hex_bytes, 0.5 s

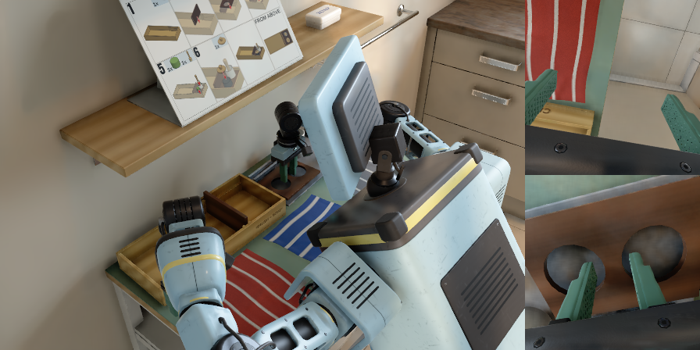R 40 1017 1327, -1 100 0, -63 0 -78, 36. L -169 858 731, 0 100 0, -69 0 -72, 110. Base. Camera 1052, -2 61 79, 100 4 0

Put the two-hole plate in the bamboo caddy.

8007F9877800800800AD3800800800800800800000800800800
